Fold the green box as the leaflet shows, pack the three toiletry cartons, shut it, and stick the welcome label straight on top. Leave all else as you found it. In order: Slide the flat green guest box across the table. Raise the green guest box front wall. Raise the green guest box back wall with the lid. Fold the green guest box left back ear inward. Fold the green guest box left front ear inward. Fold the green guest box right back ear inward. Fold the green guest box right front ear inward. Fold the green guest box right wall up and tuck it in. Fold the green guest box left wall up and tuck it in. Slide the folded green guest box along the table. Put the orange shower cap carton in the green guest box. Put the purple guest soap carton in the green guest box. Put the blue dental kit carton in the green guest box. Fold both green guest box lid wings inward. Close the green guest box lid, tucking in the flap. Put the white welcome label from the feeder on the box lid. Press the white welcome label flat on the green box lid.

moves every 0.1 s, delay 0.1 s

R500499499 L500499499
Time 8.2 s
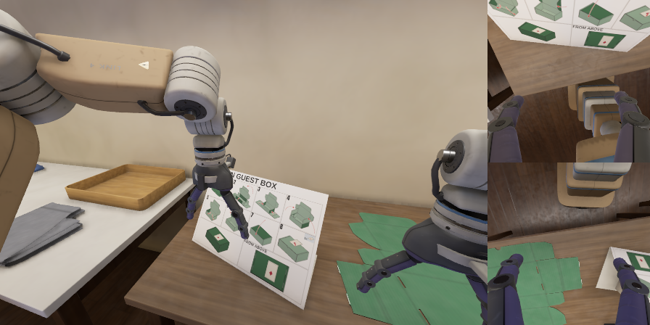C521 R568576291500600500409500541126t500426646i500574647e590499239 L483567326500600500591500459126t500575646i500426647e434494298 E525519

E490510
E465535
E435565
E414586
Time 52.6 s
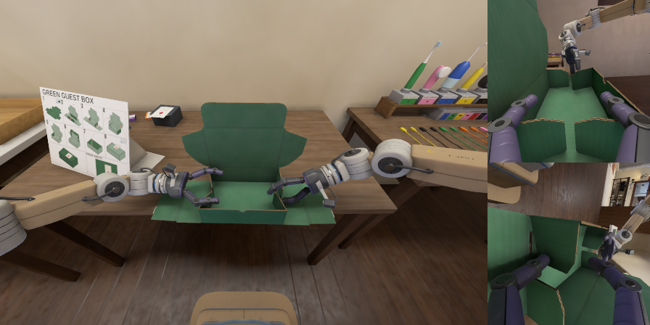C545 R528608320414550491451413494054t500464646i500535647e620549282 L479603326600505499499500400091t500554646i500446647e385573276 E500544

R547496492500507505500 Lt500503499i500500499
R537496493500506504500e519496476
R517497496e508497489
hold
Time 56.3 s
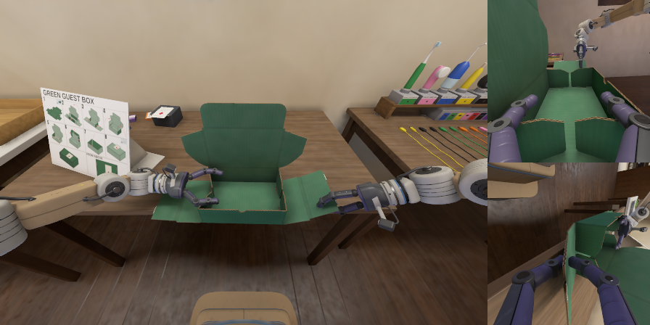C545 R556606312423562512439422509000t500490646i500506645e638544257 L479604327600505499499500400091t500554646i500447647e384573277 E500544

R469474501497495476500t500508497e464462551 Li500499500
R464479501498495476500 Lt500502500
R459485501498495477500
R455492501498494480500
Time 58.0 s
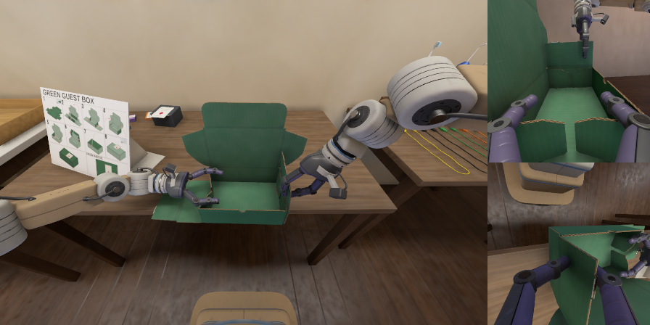C545 R531593313454589503411454501002t500493644i500512647e611525287 L479604327600505499499500400091t500554646i500447647e385573276 E500544

R495486502503503529500t500469501i500532498e539530470 Lt500501499
R499485503504503531500t500460498i500534497
R503486503504503532500t500464497i500520499
R507491503503504532500t500475496i500506500
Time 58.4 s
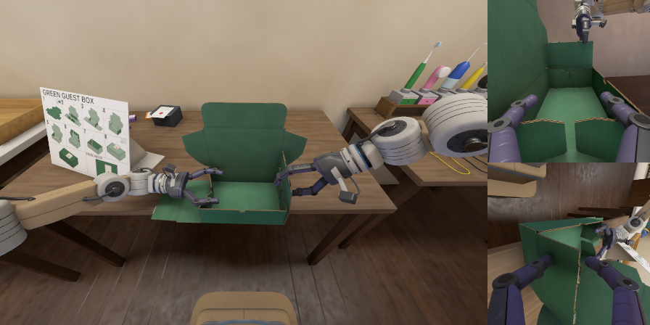C545 R528587314424565509435424501059t500462645i500537646e626536275 L479604327600505499499500400090t500553646i500447647e384573276 E500544

R510496505502504532500t500488498
R511500505502503531500t500497500
R512502505502503532500t500504502
R511504506501503532500t500508503 Lt500503500
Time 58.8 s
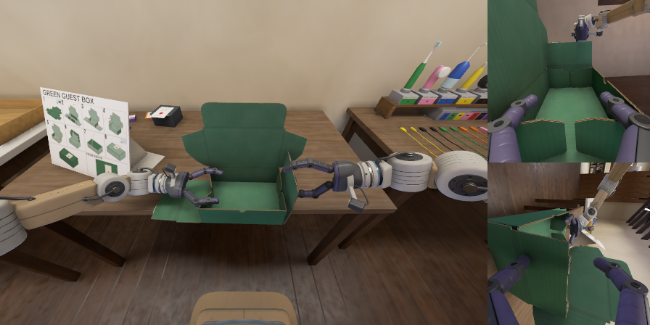C545 R531584316405526515474403501090t500437642i500544646e634550263 L479604327600506499499500400090t500553646i500447647e384573276 E500544

R510507505501503530500t500511503
R505516502t500512502
R500524500500501504500t500511502
R497528500500500498500t500508501e492509509
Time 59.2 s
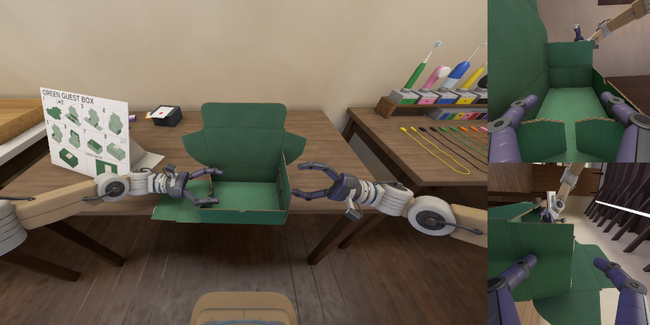C545 R536586319402490519510401500078t500448645i500543646e632564261 L479604327600506499499500400091t500554646i500447647e384573276 E500544

R496527500500500494500t500505501e494503509
R494517501499500486500
R490503501499500479500
R487497500499500474500t500498500
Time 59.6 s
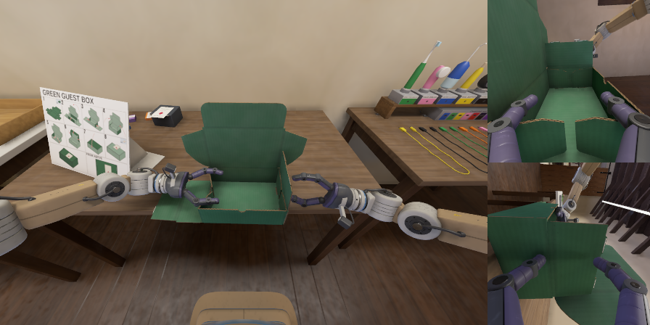C545 R535596319402499519501400500068t500458646i500543646e631564263 L479604327600506499499500400091t500554646i500447647e384573276 E500544

R486497499499500471500t500498500
R486498499499499469500t500497500
R487500499499499469500 Lt500501499
R487503499499500469500t500499500i500499501 Li500500499
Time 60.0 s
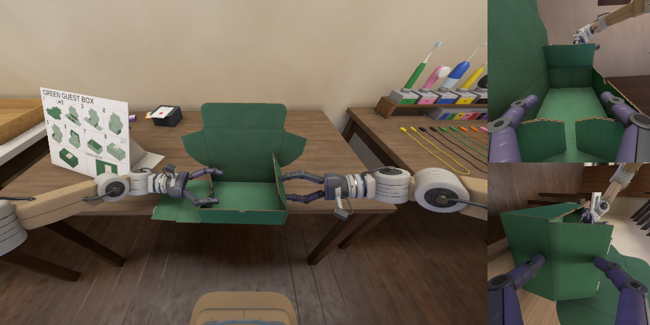C545 R530597319409537519462407501071t500457646i500544646e632551267 L479604327600505499499500400091t500554646i500447647e384573276 E500544

R487505499499500469500e470466539
R487507500499500469500t500501500i500497501e461464542 Lt500502500
R489508500500500472500i500497500e456465538 Li500499500
R493505500500500482500e469477524
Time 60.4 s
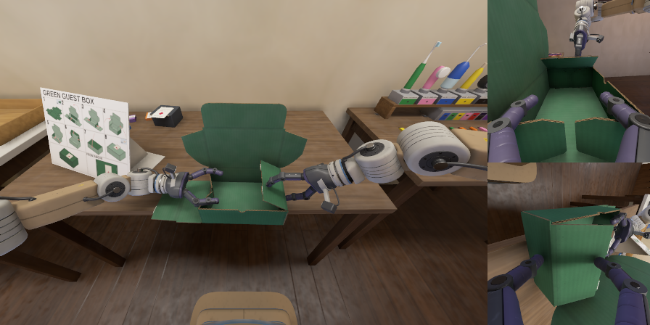C545 R526600319433572518427432501072t500456646i500545647e621538281 L479603327600505499499500400089t500553646i500448646e384573276 E500544

Ri500497500e485491510
hold
R500500499500500499500
hold
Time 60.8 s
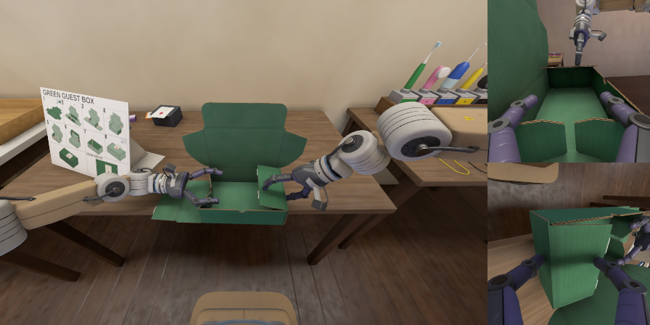C545 R525602320445581519417444501071t500456646i500544647e613533287 L479604327600505499499500400090t500553646i500447646e385573276 E500544

Li500499501
R499500499499500498500t500505500i500494500 Lt500503500
R497505498499500490500i500495500
R495510498500500482500t500505500
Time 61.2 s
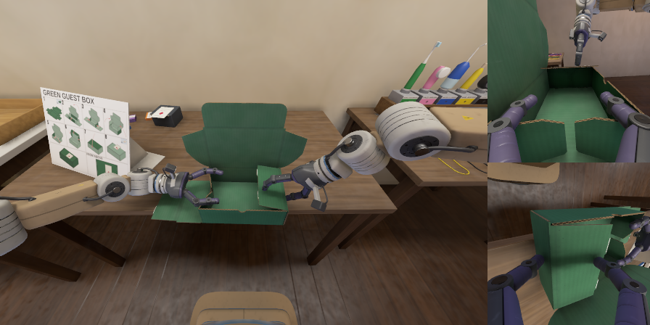C545 R525602319446582518417445501070t500457646i500544647e612532288 L479604327600505499499500400091t500554646i500446647e385573276 E500544

R495512499500500478500t500499500i500495500
R496513499500500478500i500495500
R498514498500500479500t500501500i500499500 Lt500501500i500501500
R500513498499500480500t500507499i500492499
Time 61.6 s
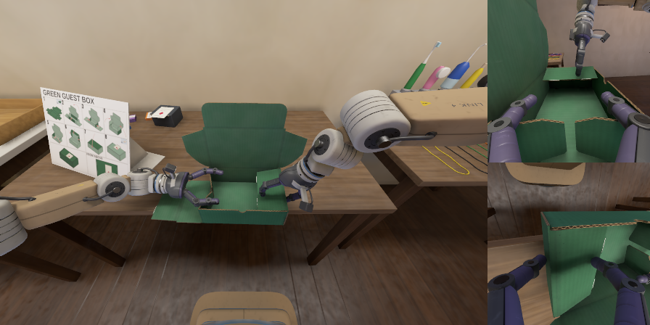C545 R524607319470594518405469502064t500459646i500540647e595526295 L479604327600505499499500400093t500555646i500446647e385573276 E500544

R502512498499500482500 Lt500500499
R501510498500500484500t500507499i500491499
R502508498500500485500t500506500i500492500e457490500 Li500501499
R503505499500500486500t500506500i500492500e459488497
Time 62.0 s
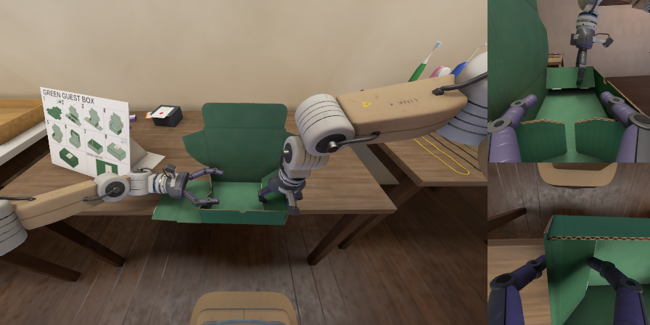C545 R525612319495598517400495502051t500466645i500534646e577523299 L479604327600505499499500400091t500553646i500446647e385573276 E500544

R503503499500500487500t500505500i500493500e464492496
R504502499500500489500t500505499i500493499e469496496 Lt500502500
R504502499500500491500t500505499i500493499e475495495
R505501500500500493500t500505499i500494499e482496496
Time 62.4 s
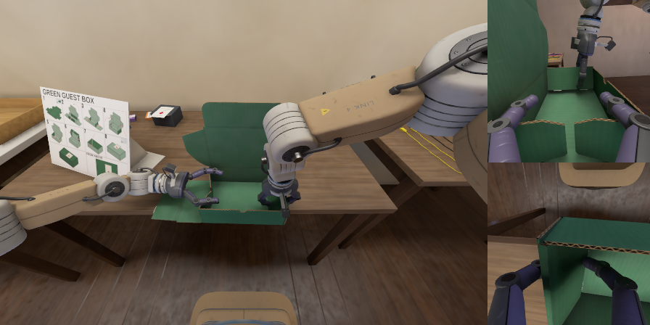C545 R527614318514598517401513502038t500473645i500527646e562519297 L479603326600505499499500400089t500553646i500448646e385573276 E500544

R505500499t500504500i500494499e492498498 Lt500502500
R505499499t500503500i500494499 Li500499501
R505499499t500502500
R506499500t500502500i500493499 Lt500502500
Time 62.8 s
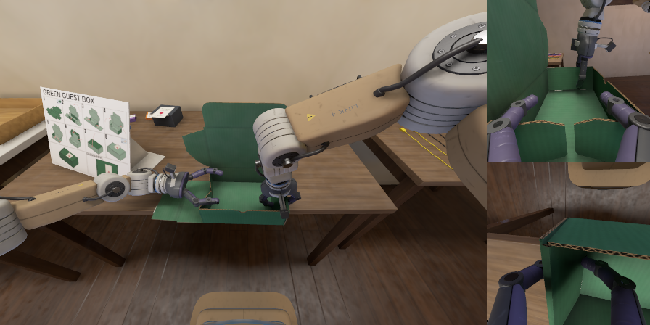C545 R528615318520597517402520502031t500478644i500525645e558517296 L479604327600505499499500400090t500554646i500447646e385573276 E500544

R505498499501500502500t500502500
R504498499501500503500t500502500i500493499
Rt500502500i500493499
Rt500502500 Li500501500
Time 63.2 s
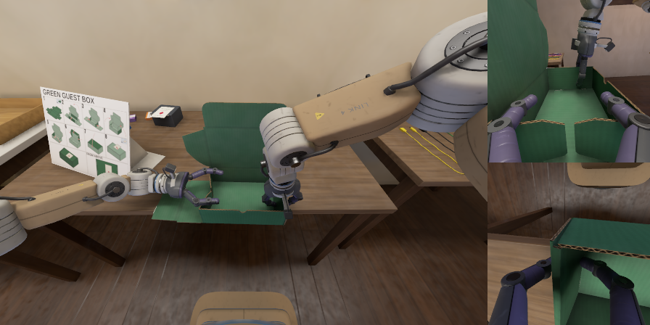C545 R530614318517597518402517502026t500480644i500523646e561517296 L479604327600505499499500400092t500554646i500446647e385573276 E500544

Rt500502500i500493499
Rt500503500i500492498 L501499499500500500500
Rt500504499i500490497
Rt500504499i500489497
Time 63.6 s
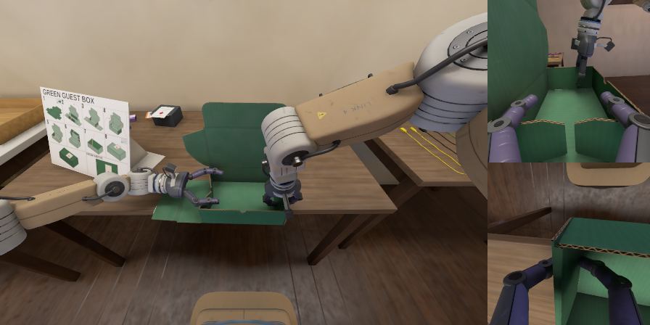C545 R530614318517597517401517502021t500483644i500521646e562517296 L479603327600507499499500400091t500555646i500447647e385572276 E500544

Rt500506499i500489497 Lt500499500i500501500
Rt500507498i500490497
Rt500508498i500490497
Rt500510497i500489497 Lt500499500i500502500
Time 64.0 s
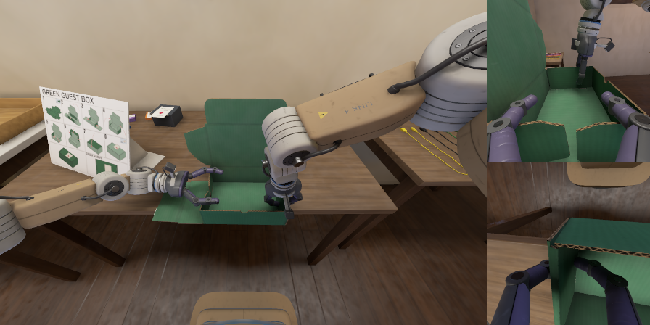C545 R530614318517597517401517502012t500485645i500514644e562517296 L479603326600506499499501400092t500555646i500446647e385572276 E500544

Rt500510496i500488496
R501499498500500501500t500511495i500487495 L500504496499500499500t500499500
R502499498500500502500t500512495i500487495 L500510494499500497500
R502499498500500503500t500513495i500486494 L501512493t500499500
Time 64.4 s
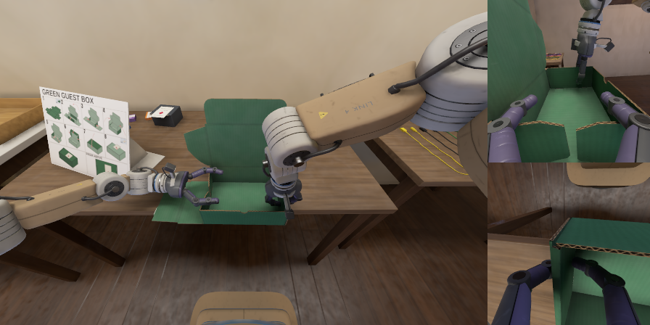C545 R530614318517597517401517502007t500487644i500511644e562517296 L479603326600505499499501400091t500554646i500446646e385572276 E500544

R501500498500500505500t500513495i500486494
R501500499500500506500t500511496i500488495 L500512495499499499500t500502500
R501499500500500506500t500509496i500490496
R500500500500500506500t500511495i500486494 Lt500504500
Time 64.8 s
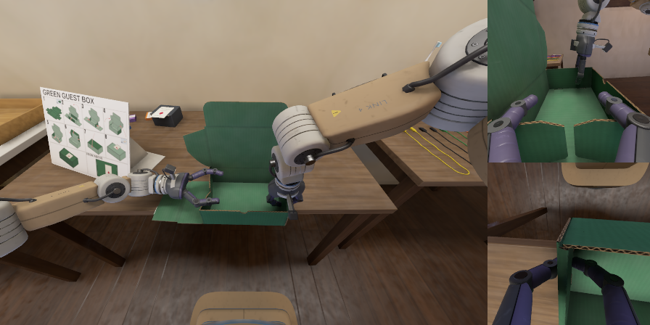C545 R531615318511598518401511502004t500489644i500510644e567517297 L479604326600504499499501400087t500551646i500447647e385573276 E500544

R501500500500500508500t500510496i500487495 Lt500504499
R501500499500500509500t500511495i500486493 Lt500505499
R501500500500500510500t500514494i500482491
R501500500500500508500t500516492i500478488 Lt500505499
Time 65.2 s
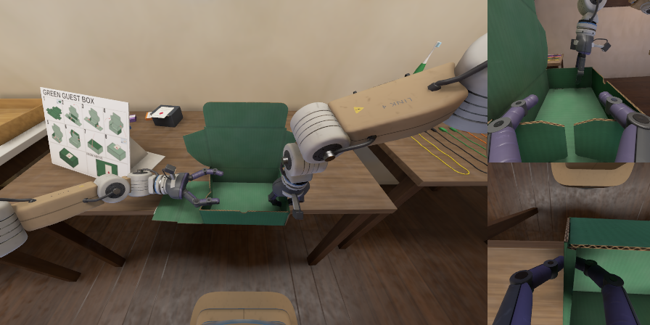C545 R531615318500598518400500502004t500490644i500510645e575518297 L479604326600504499499501400088t500552646i500448647e385573276 E500544

R500500499t500518491i500475486
Rt500519490i500473484 Li500499500
Ri500472484
Rt500520489i500471483 Lt500505499
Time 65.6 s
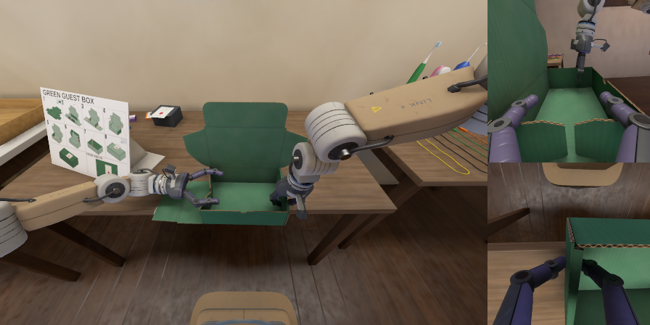C545 R531615318494598518400493502003t500491644i500510645e581519297 L479604326600504499499500400089t500553646i500448647e385573276 E500544

R499500500500497499500t500510495i500484493
R499501500500492496500t500499500i500499500 Li500499500
R501500502500485492500t500498500i500502500
R504499505499477488500t500496500i500504500 Li500499500
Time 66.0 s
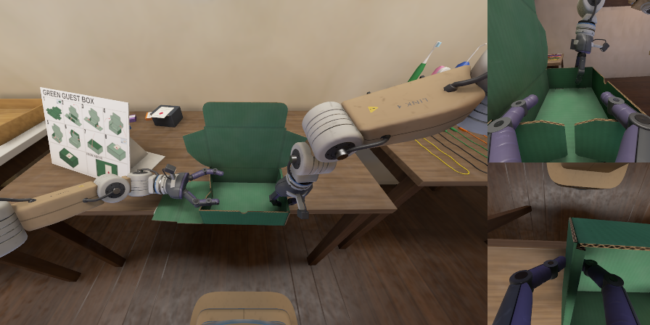C545 R531615318496598517400497494005t500489644i500511645e580518297 L479604326600504499499500400090t500554646i500447647e385573276 E500544

R508497506499472485500t500489501i500511500e476490498 Li500499500
R509495507500471484500t500476502i500525500e473488496
R508493508501473483500t500466502i500539498
R505491509503473483500t500466501i500546495
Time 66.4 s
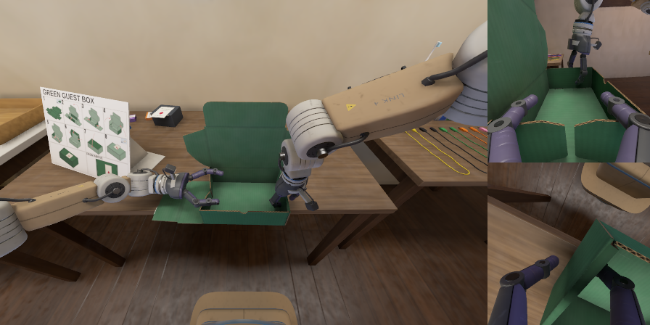C545 R534613321510598518412517456041t500473645i500530646e571515296 L479603326600504499499500400091t500554646i500447647e385573276 E500544

R502490508505473485500i500539493 Lt500503500
R500489510506473485500i500526494
R497490509507474486500t500496500 Li500498500
R493492505509474486500i500503500
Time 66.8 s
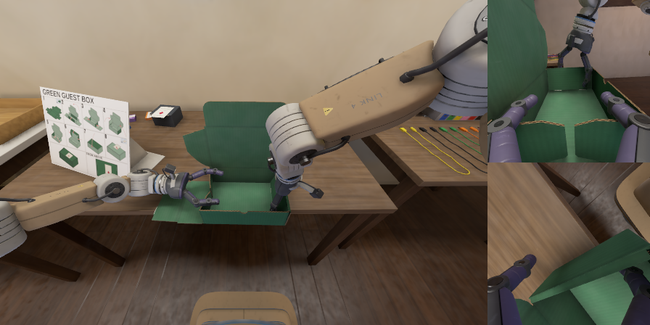C545 R535609326522593531440538429114t500444646i500575640e560510293 L479603326600504499499500400091t500554646i500447647e385573276 E500544

R491493501511475488500i500495503 Li500499499
R492494498512477489500i500490504e482501496
R494495498510479493500i500486505
R496498499505479497500i500484505
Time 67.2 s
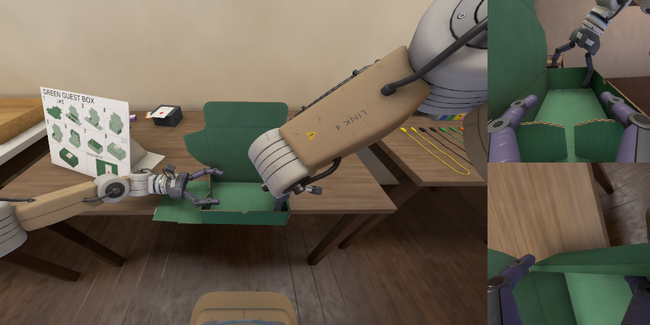C545 R531607327522582552475557421113t500443646i500573642e551509291 L479603326600504499499500400091t500554646i500447646e385573276 E500544

R499500500500484499500i500484504
R501501501497492501500i500486503 Lt500502499i500499500
R501503501494497501500i500487502
R502506500493499501500i500488502
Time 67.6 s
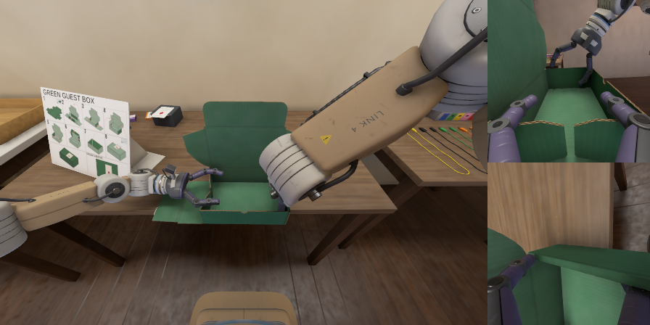C545 R530607327513582555491557418100t500443646i500560646e554509291 L479603326600504499499500400091t500554646i500447646e385573276 E500544

R502508499492500501500
R502510498491500501500t500503501i500490501
R502512498491500501500t500506502
R502514499491500501500 Lt500504499i500500501
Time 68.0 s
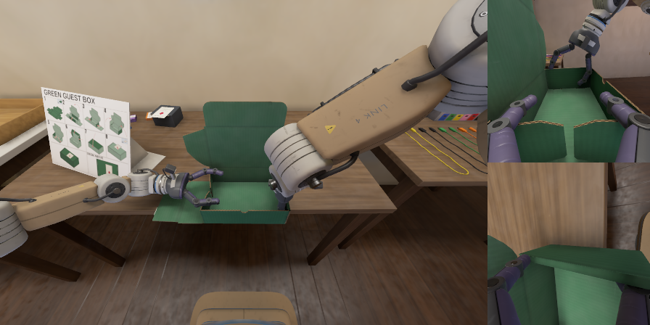C545 R529609327512587548491549414100t500436644i500552647e558510293 L479604326600504499499500400091t500553646i500446646e385573277 E500544

R502514499491500501500t500514503i500494500 L500512497
Rt500518503i500494500
Rt500518503i500497500
Rt500517503i500499500 Li500501500
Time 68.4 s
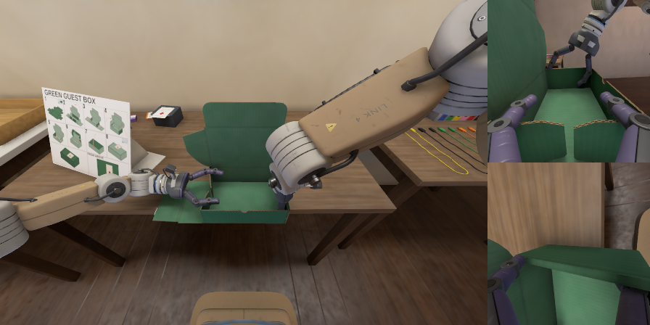C545 R529610327511588547490548413102t500431643i500549647e559510294 L479604327600504499499500400091t500553646i500446647e385573277 E500544

Rt500516504i500502500
R502512500491500500500t500515504i500503500
R503513499i500504500 Lt500504500
R503515499490499501500t500514504
R503516499489499501500i500504500
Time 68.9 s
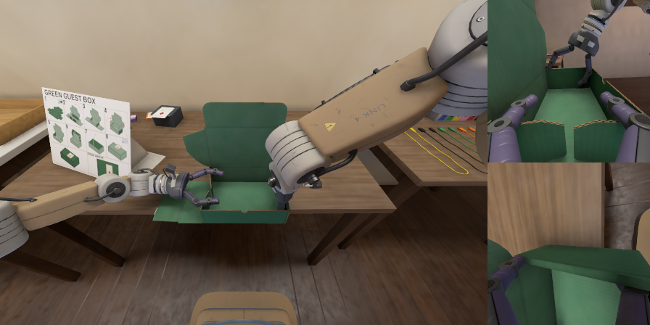C545 R529610327512588546490547413103t500430642i500550647e559511294 L479604327600504499499500400090t500554646i500447647e385573277 E500544

R502516499489500501500
hold
R502515499 Li500500499
Rt500521506i500499500
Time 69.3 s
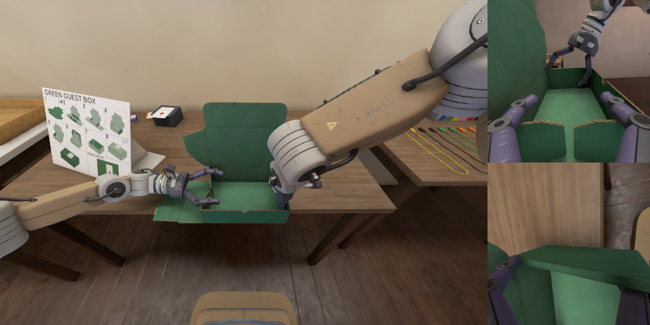C545 R529611327511589545490546412109t500426641i500551648e560511295 L479604327600504499499500400091t500554646i500447647e385574277 E500544

Rt500524506i500495500
R503514499490499500500t500525506i500493500
R503514499490497500500t500526506i500493500 Lt500503499i500499500
R504515499489496500500
R504515499489495500500t500525506i500495500
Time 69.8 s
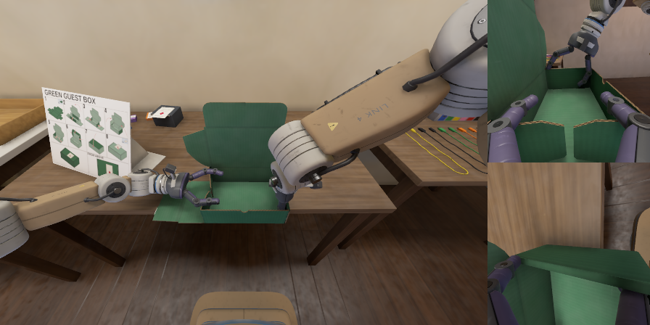C545 R529611327510589545491546412107t500426641i500550647e560511295 L479604327600504499499500400090t500554646i500447646e386574277 E500544

hold
Rt500524506i500496500
hold
hold
Ri500497500 L499505499500500498500
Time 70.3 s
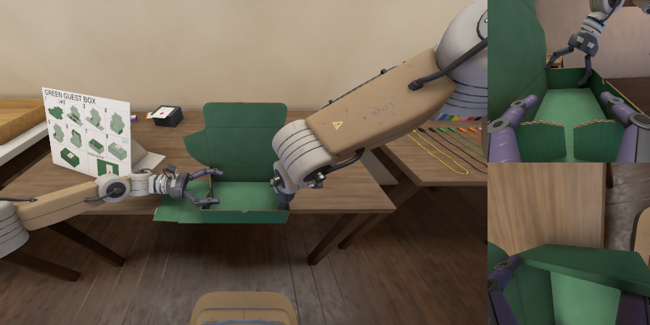C545 R530611328508589546492546412108t500425641i500550647e562511295 L479604327600504499499500400090t500553646i500447646e386574277 E500544

L499498500t500504499i500499501
L498491501
L497485501
Rt500524506i500498500 L498488500t500499501
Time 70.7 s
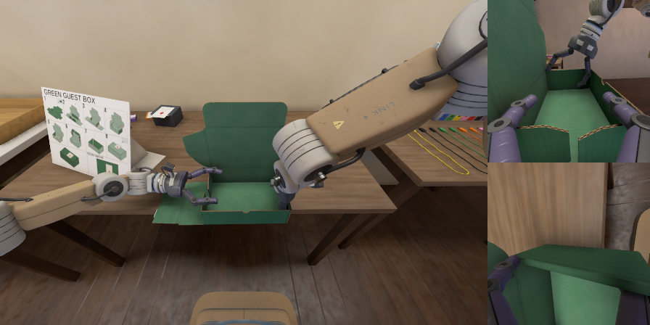C545 R530610327509589545493546411108t500425641i500550647e562511294 L478601327600503499499499400094t500557645i500446647e385573277 E500544

Rt500523506i500499500 L500494499500501499500t500497501i500501500
Rt500522506i500501500
hold
Rt500522506i500502500 Lt500499500
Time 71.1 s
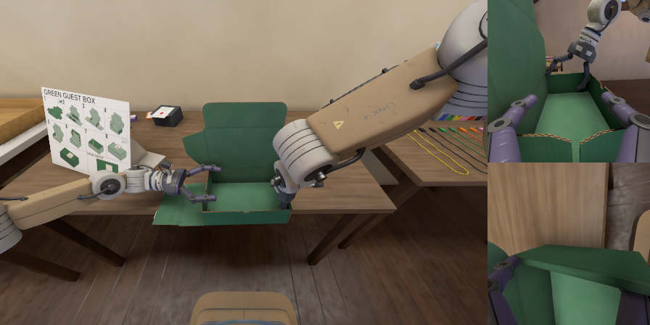C545 R530611327509589545494546411109t500424641i500550647e562511294 L478599326600502498498499400092t500555646i500446647e384572276 E500544

hold
Ri500501500 L502500501
Rt500523506i500499500
hold
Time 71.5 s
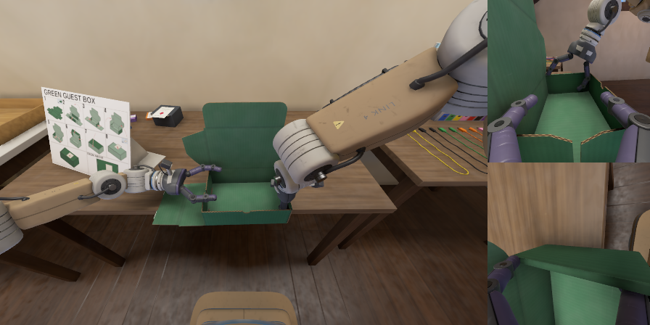C545 R530611327509589545494546411109t500424641i500550647e562511295 L478599327600502498498500400091t500554646i500447647e384572276 E500544

hold
R501504500499502499500 L481497491512497500500t500489500i500511500
R500493502507505498500i500501500 L463495482525495501500
R497486502511509498500 L456497480530497505500t500490500i500511500
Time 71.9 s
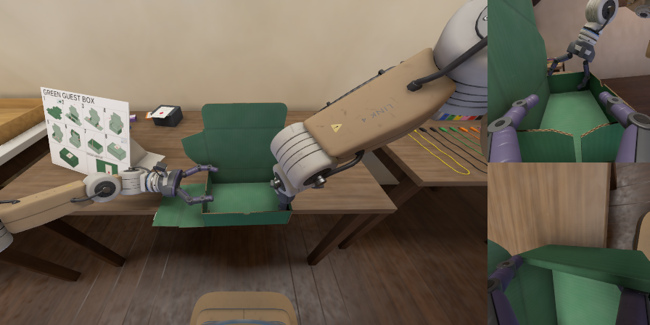C545 R530610327510586550493551414102t500431643i500550647e560510293 L473599324600503502501510401081t500549646i500451647e381571273 E500544

R496483499511511498500t500512502i500498500 L465499484528501508500t500495500i500511500
R498488498507508499500t500499500i500506500 L481500491518502506500t500496500i500511500
Rt500497500 Lt500496500i500512500
Lt500489500i500512500
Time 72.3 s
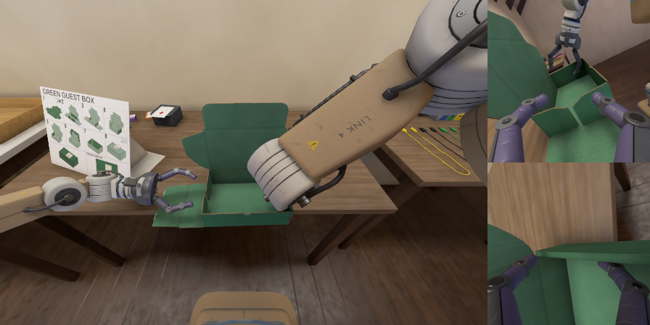C545 R529604328518578559485562423091t500445646i500552647e550509290 L461599319599510504500542409060t500541646i500464647e371564264 E500544

Ri500502499 Lt500488500i500512499
Lt500488500i500506499
Lt500499500i500503499
R502500498 L500499498t500493498i500512497
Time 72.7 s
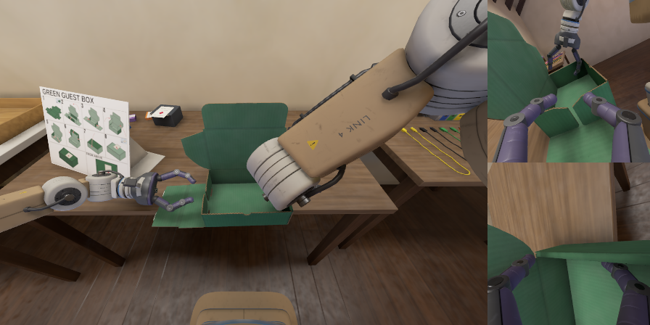C545 R529604328518579559485562423095t500443646i500556647e550509289 L461599319599510504499542409036t500528646i500476646e371564264 E500544

R503500498 Lt500495500i500502500
L501499498t500491498i500509498
Lt500498501i500496502
hold
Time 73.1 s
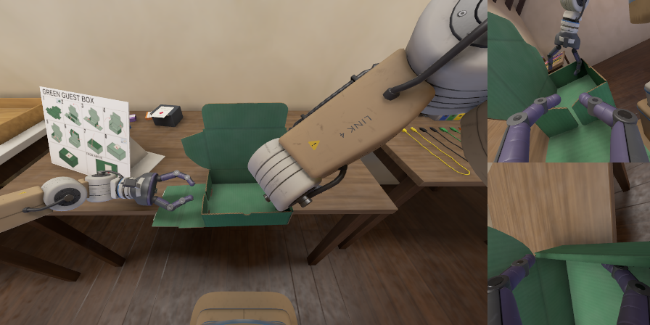C545 R529605328518579559485562423096t500443646i500556646e550509290 L461599319599510504499542409023t500521645i500482645e371564263 E500544

hold
R502498498497510501500t500513499i500487500 L487501495512500505500i500498500
R504496497495520502500e494500498 L473502490524501509500
R504496496494524505500i500487500 L466503487529502511500
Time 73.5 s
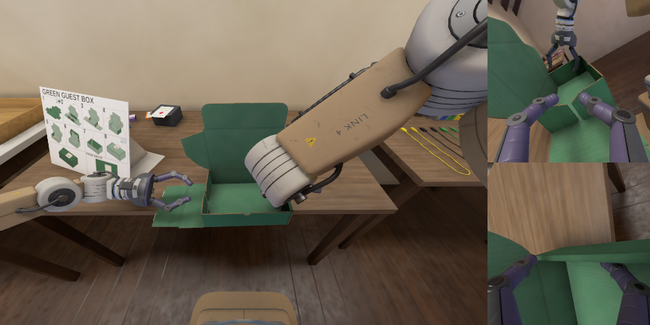C545 R530604327523580555477559423084t500450646i500550646e549509289 L457599317599514505497551414028t500523646i500478647e370563262 E500544

R504496495494524507500t500505500i500488500 L468504488529503511500e487479483
R504497494494523510500i500488500 L472507491529504510500e491483487
R503497493495522512500t500504500i500488500e513497503 L476511493530506509500
R503497493496521513500t500508500i500488500e514493501 L479513493529507509500
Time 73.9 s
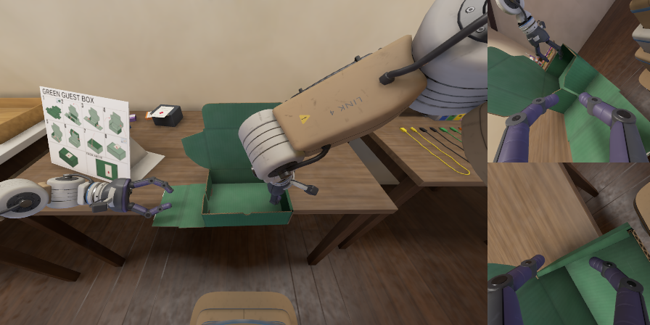C545 R531603325529588538446548431061t500458646i500535646e551509290 L444602314596525509484581443028t500523646i500478646e364554255 E500544

R503497492496521513500t500512500i500488500e517495502 L479514493529508509500
R504497492496521513500t500512500i500495500 L478514493529507509500
R504497492496522513500t500512500i500495500 L477515493527506507500
R504496492496522513500t500502500i500495499 L470518492518502502500
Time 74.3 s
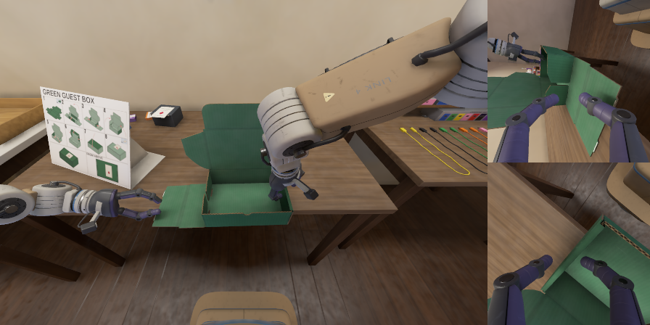C545 R532603322522594525419532450038t500470646i500525646e559507291 L434609311594533512469594483028t500523646i500478646e363552251 E500544

R504497492496521513500t500509497i500481494 L466524490509498496500
R503497492495521513500t500503499i500497499 L478529492503498494500
R503498493495521513500t500511497i500489496 L496529495501499495500
R504499494496519512500t500500502i500509503 L505518499500500497500
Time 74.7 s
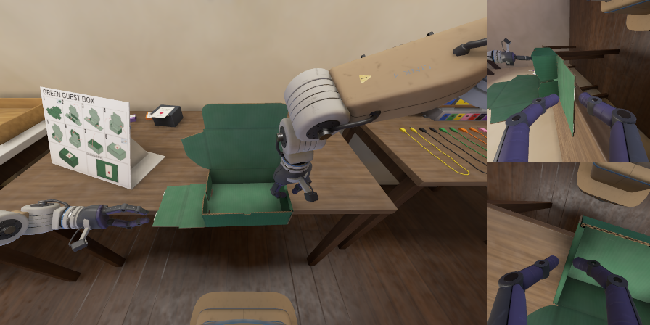C545 R533602319510599514404513477020t500478644i500514644e571509293 L424620308595527516474596495028t500523646i500478646e362556249 E500544

R504502496497517511500
R502508502498510507500i500510503
R499514508i500504501
R499510507t500499500 L500499499
